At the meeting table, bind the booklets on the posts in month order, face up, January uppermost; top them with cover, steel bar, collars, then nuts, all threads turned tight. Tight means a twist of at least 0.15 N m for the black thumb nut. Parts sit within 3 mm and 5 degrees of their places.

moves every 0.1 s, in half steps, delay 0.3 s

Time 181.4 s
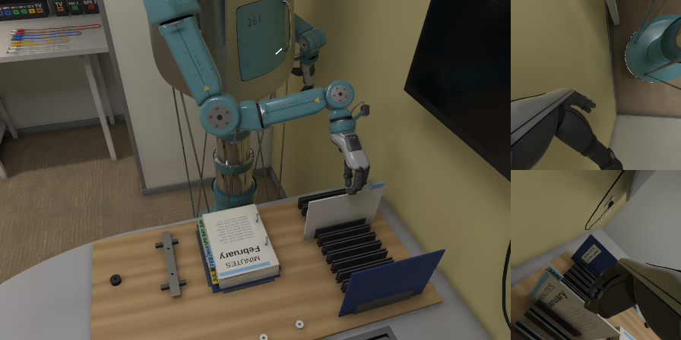C541 R564664427502600495528494404008t515535624i521559626m504558625e484625446 L540676581447559561435426515096t515512623i521394624m504394625e513611615

hold
R500512500
R499524498
R497528500
R500528500
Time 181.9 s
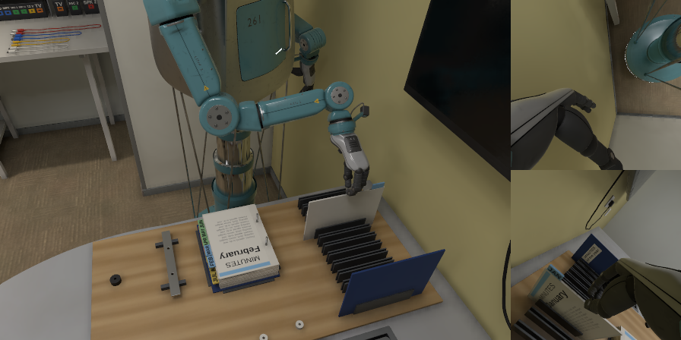C541 R564665426502600495528494404008t515535624i521559626m504558625e483625446 L540676581447559561435426515096t515512623i521394624m504394625e513611615

R500526500
R500520500
R500512500
hold
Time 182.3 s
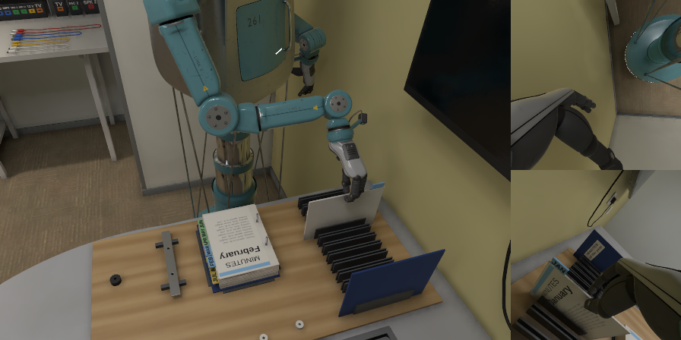C541 R564671426502600495528494404008t515535624i521559626m504558625e483626447 L540676581447559561435426515096t515512623i521394624m504394625e513611615

hold
Rt500503500i500497500m500498500
Rt500505500i500495500m500496500
Ri500494500
Rt500504500i500494499m500496500
